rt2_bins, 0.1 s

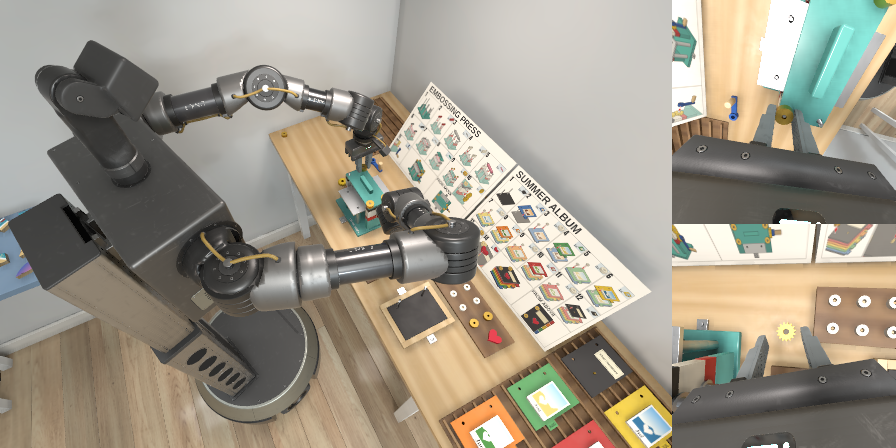R 582 -291 71, 50 -4 -87, -7 -100 0, 46. L 625 -44 148, 0 0 -100, -96 26 0, 23. Base. Camera 30 -571 1027, 36 41 -84, 72 -70 -4

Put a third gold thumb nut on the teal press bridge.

0 128 128 128 128 128 128 149 128 128 128 128 128 116 222 128 128 128
